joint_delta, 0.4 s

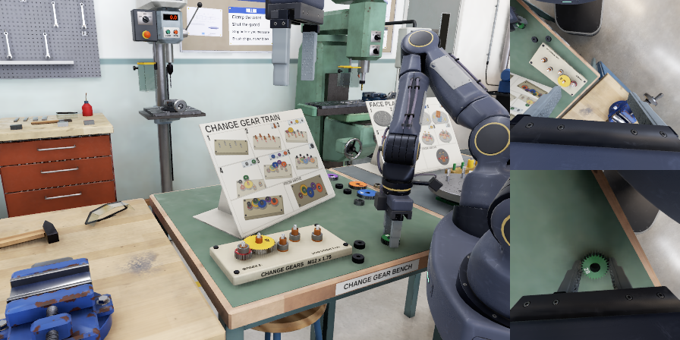R joints 31 44 40 143 -90 47 67, 265 -175 14, 0 0 -100, -38 93 0, 44. L joints -21 9 1 78 -19 100 20, 402 193 417, 0 0 -100, 0 100 0, 110. Torso joints 577. Base. Camera 206 764 449, 40 -87 -29, -91 -42 1

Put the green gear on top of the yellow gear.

R515449552501590507436490 L500500500499500502500500 T499 B500500500
